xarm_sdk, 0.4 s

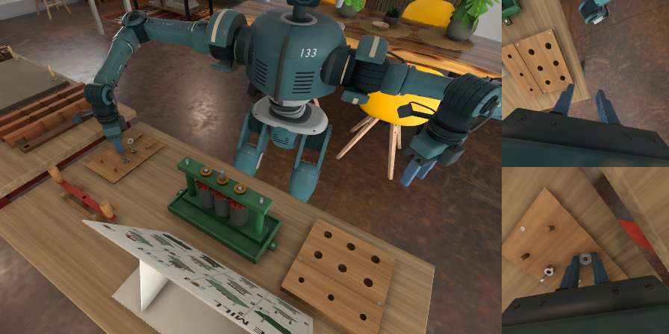R 353 -487 821, 1 -1 -100, -63 -77 0, 22. L 308 385 1030, 1 0 -100, -77 64 -1, 41. Base. Camera 846 181 1475, -66 -24 -72, -38 92 5
right.set_servo_cartesian([353.2, -486.9, 821.1, 179.9, -0.6, -39.2])
right.set_gripper_position(172)
left.set_servo_cartesian([308.0, 385.2, 1030.2, -179.6, 0.6, -129.6])
left.set_gripper_position(316)
base.move(0.0, 0.0, 0.0)

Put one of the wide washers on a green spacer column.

right.set_servo_cartesian([352.9, -480.6, 858.8, 180.0, -0.7, -39.2])
right.set_gripper_position(0)
left.set_servo_cartesian([307.9, 385.2, 1030.2, -179.6, 0.6, -129.6])
base.move(-0.1, -0.2, 0.0)
